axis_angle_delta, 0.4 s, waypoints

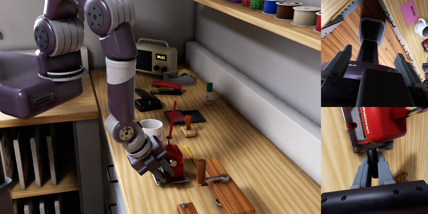R 138 -472 52, 53 -27 -80, 58 -57 58, 19. L 285 -5 399, 0 0 -100, 0 -100 0, 94. Camera -677 -944 645, 79 48 -38, 52 -86 0

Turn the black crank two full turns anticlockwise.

right position: 0.1 -0.1 -0.2; rotation: -0.17 0.76 0.62 0.9; gripper: 4.0
left position: 0.1 0.0 0.0
